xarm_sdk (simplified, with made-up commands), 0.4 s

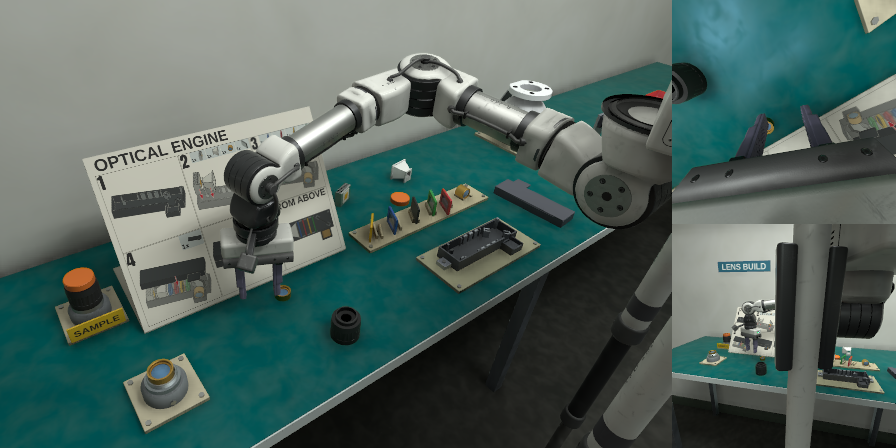R 684 287 63, 1 0 -100, 68 73 0, 47. Base. Camera 259 722 657, 43 -67 -60, -82 -57 5
arm.set_servo_cartesian([684.4, 287.2, 63.0, 179.8, 0.2, 137.0])
arm.set_gripper_position(361)
base.move(0.0, 0.0, 0.0)

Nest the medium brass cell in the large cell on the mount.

arm.set_servo_cartesian([682.7, 230.3, 42.5, 179.9, -0.1, 135.0])
base.move(-0.1, -0.2, 0.0)
